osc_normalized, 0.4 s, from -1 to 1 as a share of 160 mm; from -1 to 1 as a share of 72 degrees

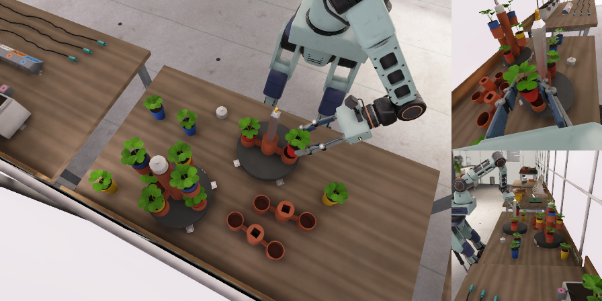R 469 56 179, 46 -73 -50, -85 -53 0, 48. Base. Camera 879 36 949, -36 -20 -91, -40 91 -5

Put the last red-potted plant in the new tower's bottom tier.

[-0.040, -0.035, -0.059, 0.002, -0.004, -0.004, 0.33, 0.000, 0.000, 0.000]
